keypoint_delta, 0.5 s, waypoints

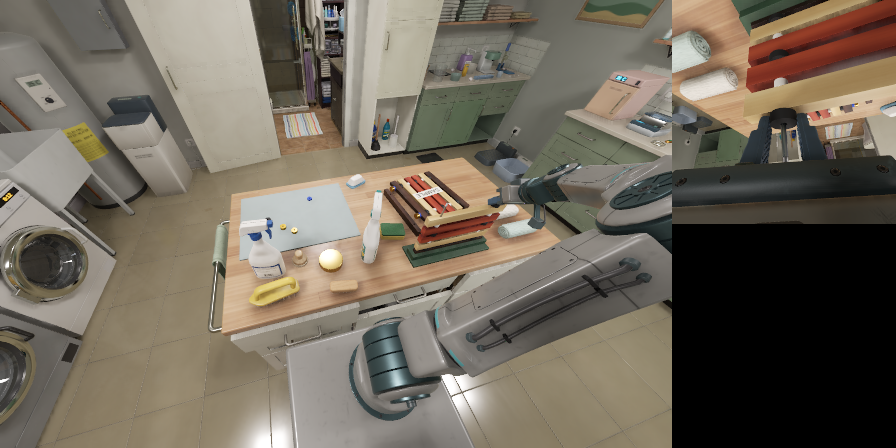R 528 496 545, -1 80 60, -100 0 -1, 27. Base. Head -14 48. Camera 726, 0 74 67, 100 0 0

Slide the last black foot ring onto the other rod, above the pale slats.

R498497489513499500489499500
